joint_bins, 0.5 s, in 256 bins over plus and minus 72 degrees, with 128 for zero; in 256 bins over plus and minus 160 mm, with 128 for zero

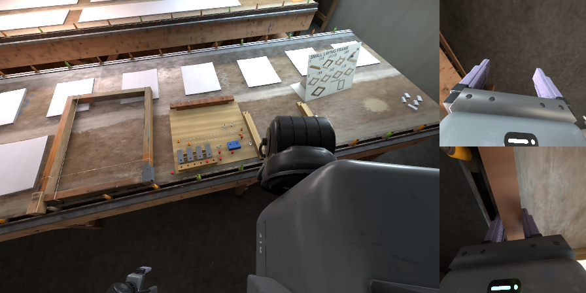R joints -5 7 121 83 31 -93 8, -217 -590 820, 1 1 -100, 34 -94 0, 38. L joints 9 -2 -15 77 -7 -86 22, 464 128 783, 0 0 -100, 0 100 0, 94. Torso joints 538. Base. Head -83 60. Camera 168 -66 1654, 6 -49 -87, -99 -12 0

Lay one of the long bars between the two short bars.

129 128 128 125 128 132 128 67 128 128 128 128 128 128 128 255 128 128 128 128 128 128
